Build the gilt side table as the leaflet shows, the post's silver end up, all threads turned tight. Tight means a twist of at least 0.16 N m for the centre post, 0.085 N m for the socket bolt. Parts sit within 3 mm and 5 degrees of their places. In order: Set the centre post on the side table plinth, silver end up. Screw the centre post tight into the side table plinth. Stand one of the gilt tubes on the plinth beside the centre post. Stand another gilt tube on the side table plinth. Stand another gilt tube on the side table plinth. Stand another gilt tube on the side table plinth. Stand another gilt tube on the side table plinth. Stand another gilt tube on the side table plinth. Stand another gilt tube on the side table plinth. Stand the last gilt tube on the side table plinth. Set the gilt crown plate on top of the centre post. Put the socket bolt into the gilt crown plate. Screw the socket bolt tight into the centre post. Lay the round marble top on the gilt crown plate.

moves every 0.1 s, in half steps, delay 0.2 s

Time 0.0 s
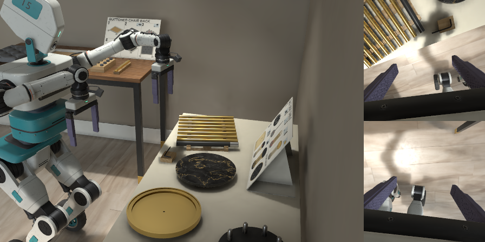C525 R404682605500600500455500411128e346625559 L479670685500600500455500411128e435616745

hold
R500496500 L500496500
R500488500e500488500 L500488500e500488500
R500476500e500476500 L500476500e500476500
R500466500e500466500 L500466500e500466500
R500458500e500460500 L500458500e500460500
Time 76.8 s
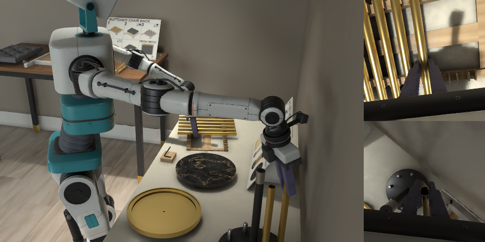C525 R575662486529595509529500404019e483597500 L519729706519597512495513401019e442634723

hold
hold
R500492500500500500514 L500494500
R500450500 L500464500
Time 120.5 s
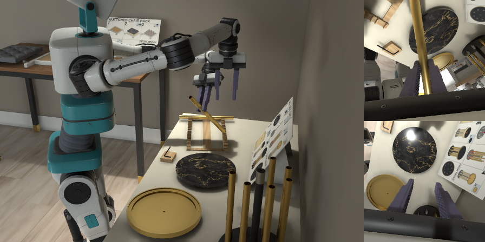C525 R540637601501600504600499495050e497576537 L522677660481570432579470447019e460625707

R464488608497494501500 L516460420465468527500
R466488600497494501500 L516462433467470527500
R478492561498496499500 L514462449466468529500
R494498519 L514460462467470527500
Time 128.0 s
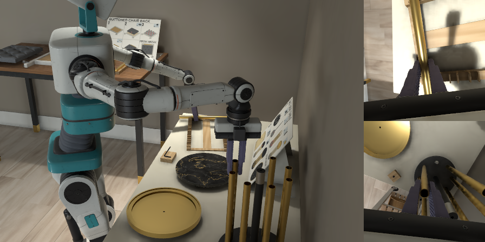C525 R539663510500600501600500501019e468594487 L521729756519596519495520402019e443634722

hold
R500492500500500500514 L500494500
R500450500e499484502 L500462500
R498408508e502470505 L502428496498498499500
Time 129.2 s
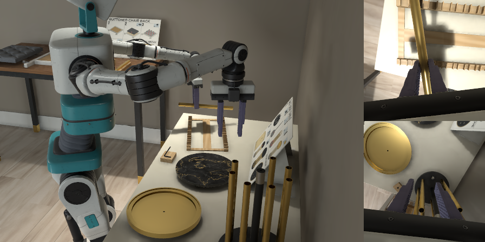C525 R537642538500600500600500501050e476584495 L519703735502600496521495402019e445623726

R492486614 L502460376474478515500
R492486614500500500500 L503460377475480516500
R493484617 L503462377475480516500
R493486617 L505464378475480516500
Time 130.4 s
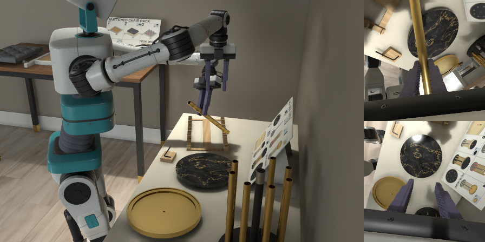C525 R532633611500600499600500501050e497573546 L523679655482576438573468439019e461626706

L520462388468472526500
L521462395467470527500
L522462409467470527500e496526475
L521462425469470528500
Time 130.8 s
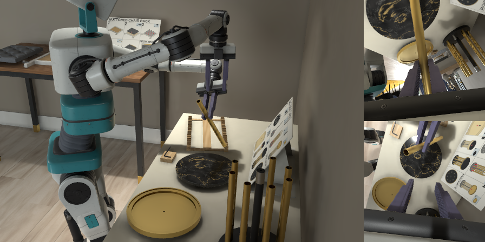C525 R533633611500600500600500501050e497573545 L527671629484556419589472463019e464631695

L518462442469470528500
L516462458470470527500
L510454478476476523500
L505444491482482515500
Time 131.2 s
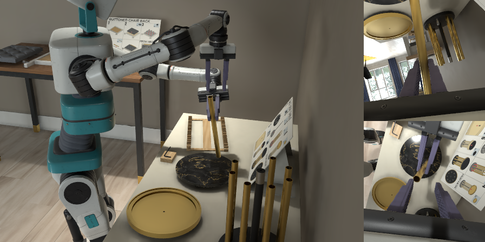C525 R533633611500600500600500501050e497572545 L531663611494532405599487490019e462638691

L502436496491490509500
R500500500500500500460 L500434500
R500500500500500500460 L500456500
R500500500500500500460
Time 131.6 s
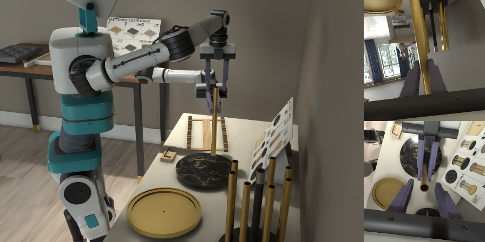C525 R533633611500600500600500501050e497572545 L533651608505518402600500505019e458643695

hold
R499500502500500500460
R500498500500500500475
hold
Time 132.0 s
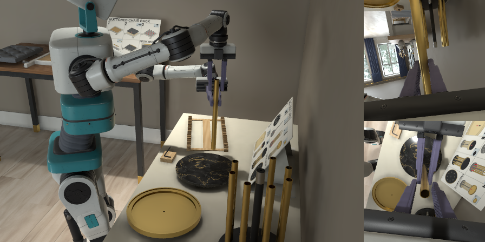C525 R533633611500600500600500501025e497573545 L533646608505518402600500505019e458641696

hold
L500500500
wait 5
L500500500500500500511
hold
hold
hold
hold
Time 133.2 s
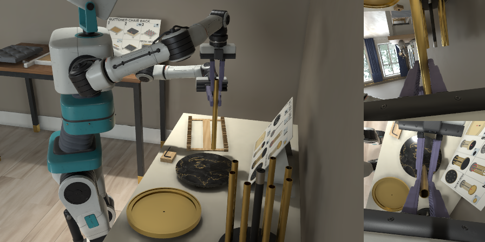C525 R533633611500600500600500501019e497572545 L533646608504518402600500504020e458641696

R500500500
L498496524500500500510
L498488567503502499500
R504502477 L496488582515506494500
R515508435 L497496560530514487500e519440528
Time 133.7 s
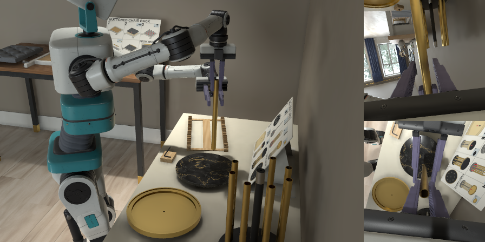C525 R533633611500600500600500501019e497573545 L533645610504518402600500505040e458641697

R522514401 L499504536542520482500e530426512
R523516392 L502502530547520480500e532428499
R522516396500498500500e481510426 L503500536546520482500e528430490
R522514398 L506498540545520481500
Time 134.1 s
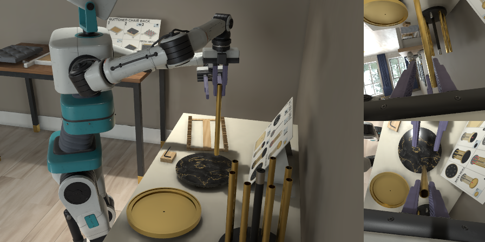C525 R536635599500600500600500501019e496574535 L532644624498537407599491495040e461630703

R522514396 L509496537545518481500
R522516396 L509494537546518482500
R522516396 L511494538546520482500
R522516396 L514492542545520481500
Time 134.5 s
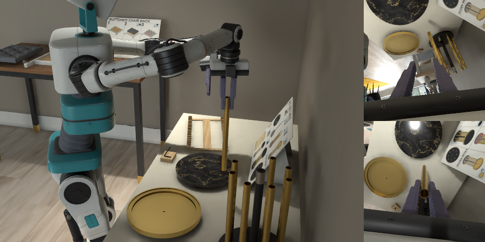C525 R541638575500600501600499502019e491577519 L534644632494567426595482476040e467615700

R523516399 L516490541545518481500
R523514399498498499500 L516488541545518479500
R522514396 L516488541545520481500
R522516396 L516486541545520481500
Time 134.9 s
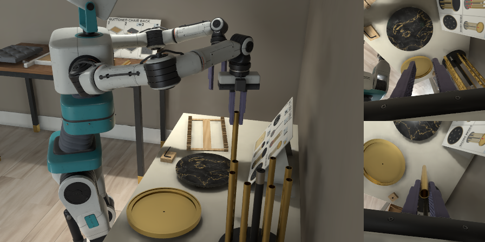C525 R546642553500600501600500502019e486582507 L537642641496589454588481456040e470602694

R524516397e486510479 L517486539545518481500
R524516397e490506485 L517484539545518481500
R518510421 L516484541545520481500
R507504463 L516484541545520481500e495468497
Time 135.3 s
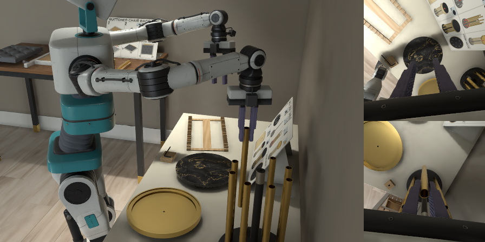C525 R551646530500600500600500503019e482586501 L540639650505599486577487438040e471593690

L513486530535514485500e494476499
L506494515
L501500503
L500500500500500500500
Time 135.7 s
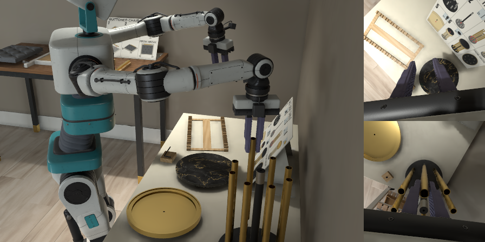C525 R553648519500600500600500503019e481587499 L544636658519597516567499426040e471587689

hold
R500502500
R499512497501500503500
R499520497
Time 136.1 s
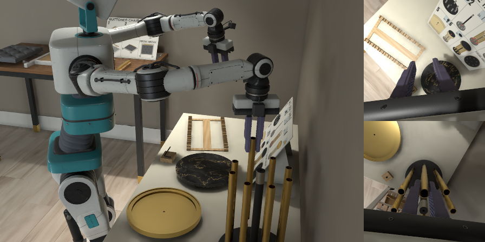C525 R553648519501600500600499503019e481586499 L544636658519597517567500425040e471587688

R500520500
R498520499
R498522499
R500518500
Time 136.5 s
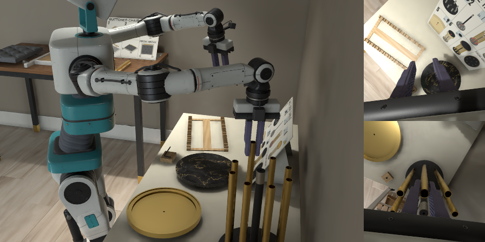C525 R553652519499600500600501503019e481588499 L544636658519597517567500425040e471587688

R500508500500500500500
hold
hold
R500512500
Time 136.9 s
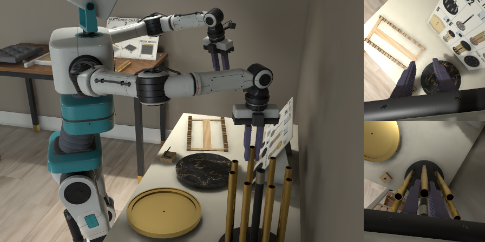C525 R553655519500600500600500503019e481589499 L544636658519597517567500425040e471587688

R500528500
R498532499
R500526500
R500520500
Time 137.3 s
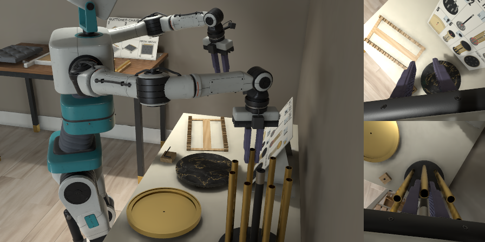C525 R553658519500600500600500503019e481590499 L544636658519597517567500425040e471587688

R500512500
hold
hold
hold
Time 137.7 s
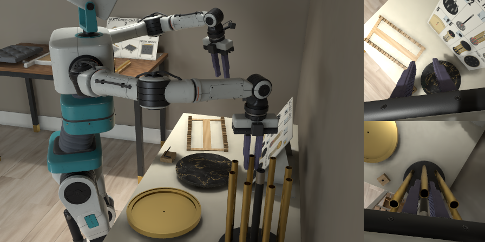C525 R553663519500600500600500503019e481592498 L544635658519597517567500425040e471587688

R500502500500500500517
hold
hold
R500502500
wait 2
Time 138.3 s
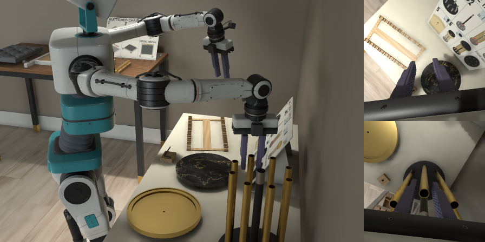C525 R553663519500600500600500503036e481592498 L544636658519597517567500425040e471587688

R500482500
R500450500
R494432506
R487432516
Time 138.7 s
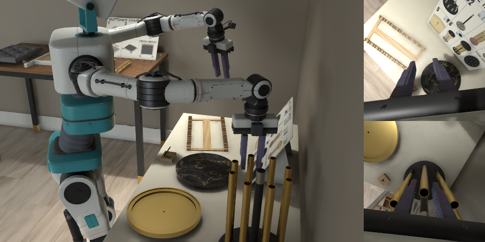C525 R553662519500600500600500503036e481592498 L544636658519597517567500425040e471587688

R469444531
R448460554e479480484
R449478552
R474492527
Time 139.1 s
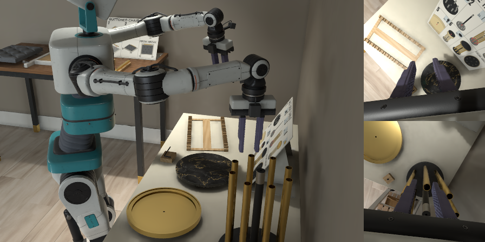C525 R550648522500600500600500503036e479587497 L544636658519597517567500425040e471587688

R494500506
hold
hold
hold
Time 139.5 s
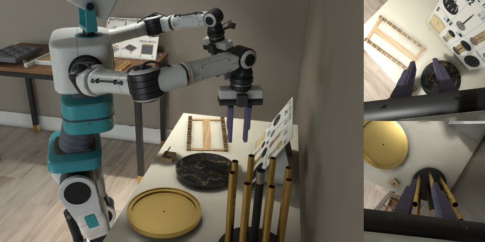C525 R543645529500600500600500503036e476586495 L544635658519597517567500425040e471587688

hold
hold
R502502501
hold
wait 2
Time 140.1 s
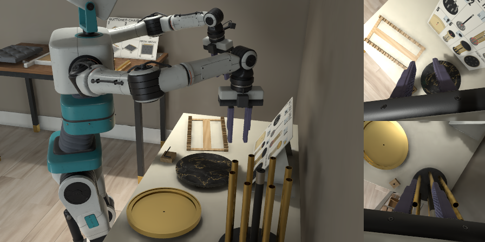C525 R543645529500600500600500503036e477586495 L544635658519597517567500425040e471587688

B500500497
B500500490
B500500479
R499500497 B500500468
R497500496 B500500458
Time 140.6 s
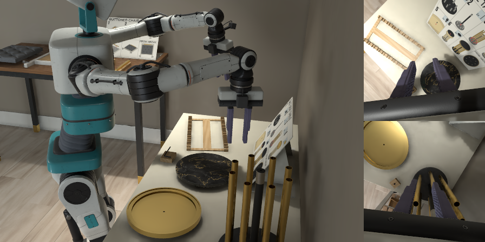C525 R542645528500600500600500502036e475586495 L545636656519597517566500425040e472587688

R497500496 L499500497 B500500449
B500500441
L502500496 B500500434
B500500429
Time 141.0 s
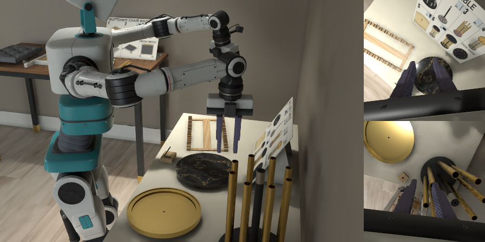C525 R531645510500600500599500489036e460586486 L550636638521597514556500417040e481587678

R498500499 B500500426
R498500499 B500500424
B500500423
B500500424
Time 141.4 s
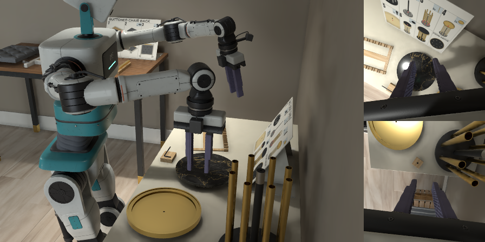C525 R507645484500600500595500468036e433586475 L553636604524597510537500407040e495587658

B500500426
B500500431
B500500437
B500500444
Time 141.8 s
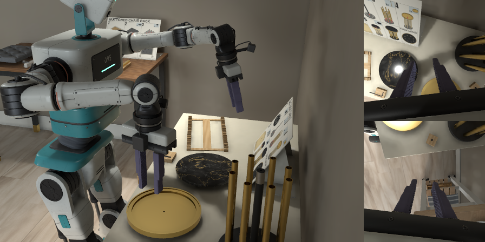C525 R475645462500600500585500447036e401586471 L548636568525597504514500401040e504587634

R502500501 B500500452
L501500503 B500500461
R502500501 B500500472
R502500501 B500500483
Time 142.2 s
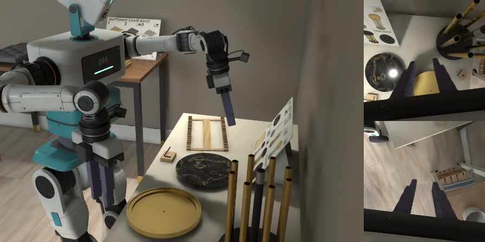C525 R449645451500600500574500433036e377586473 L539636543526597499496500400040e507587615

R504500502 L501500503 B500500493
hold
hold
hold
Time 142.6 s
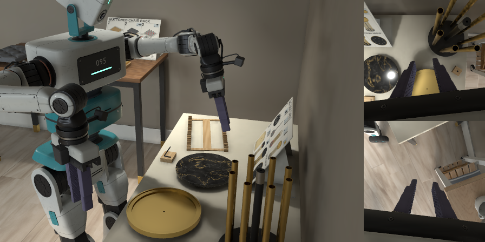C525 R439645448500600500570500429036e369586474 L535635535526597498490500400040e507587609

hold
R506524531493486501500 L496528507493516492496
R512548561486472501500 L491556516489532483500
R514558578483466502500 L488574526486538479500
